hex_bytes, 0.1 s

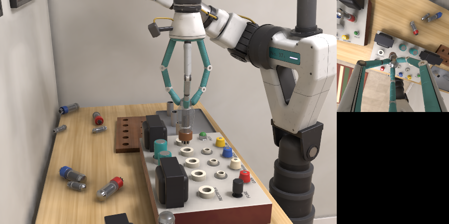R 39 294 876, 0 100 1, 0 -1 100, 21, tips 0 -14 198, 16 9 199, -16 9 199. Base. Camera 570, 0 34 94, 100 1 0

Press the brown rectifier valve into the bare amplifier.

77F7588B4800800800F638008008007F28117FF800800800800800800
